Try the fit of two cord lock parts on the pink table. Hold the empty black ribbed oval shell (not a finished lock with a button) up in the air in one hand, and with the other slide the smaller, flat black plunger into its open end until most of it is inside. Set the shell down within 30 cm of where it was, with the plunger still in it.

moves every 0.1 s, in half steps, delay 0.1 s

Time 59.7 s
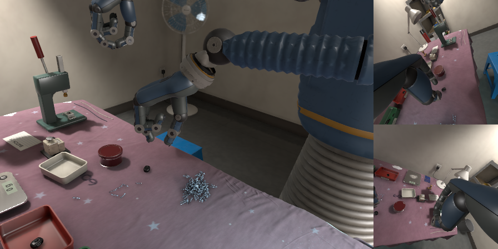C527 R443556489500600500408500462000t529562675i534584678m511570609r481567597e540408533 L484605430495600501598505481012t526452698i529398700m510430620r481436606e617530374

hold
hold
hold
Li499500500
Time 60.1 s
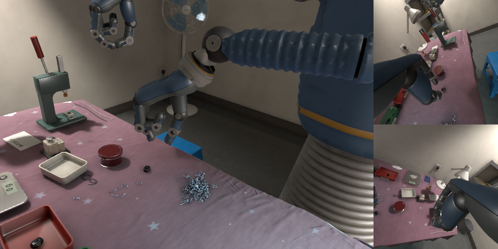C527 R442556489500600500408500462000t529562675i534584678m511570609r481567597e540408533 L484605430497600501598503481012t526452698i529398700m510430620r481436606e617529374

hold
hold
hold
hold
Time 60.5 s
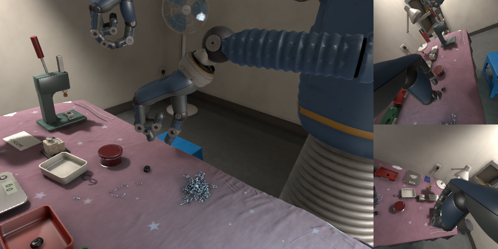C527 R442556489500600500408500462000t529562675i534584678m511570609r481567597e540408533 L484605430497600501598503481012t526452698i529398700m510430620r481436606e617529374

hold
